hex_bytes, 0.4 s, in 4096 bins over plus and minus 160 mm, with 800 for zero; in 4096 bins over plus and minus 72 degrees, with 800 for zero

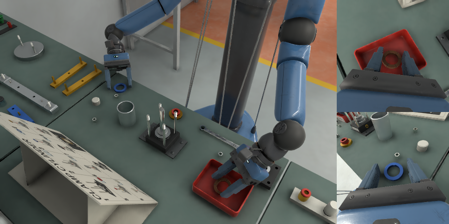R -193 730 803, 14 45 -88, -99 0 -15, 69. L 140 716 378, -66 72 -21, -30 0 95, 48. Base. Camera 1599, -1 74 67, 100 1 0

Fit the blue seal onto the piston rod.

8017FF7FA800800800E8E7F480180D800800800986800800800
